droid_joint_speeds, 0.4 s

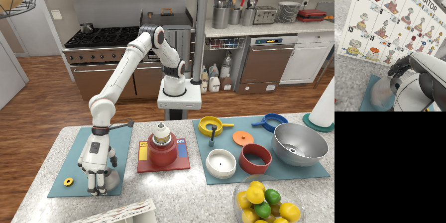R joints 23 36 81 15 33 -43, 771 -234 971, 1 0 -100, 100 -9 1, 104, tips 21 4 177, 34 129 178, 9 129 178, -14 57 94, -30 56 84. Torso joints 529. Base. Camera 1152 64 1653, -76 -9 -64, -9 100 -3

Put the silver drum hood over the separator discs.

[0.00, 0.00, 0.00, 0.00, 0.00, 0.00, 0.37, 0.000, 0.026, 0.000, 0.000, -0.029, 0.000, 0.000, -0.026, 0.000, 0.000, 0.000, 0.000, 0.000, 0.000, 0.000, 0.000, 0.000, 0.000, 0.000]
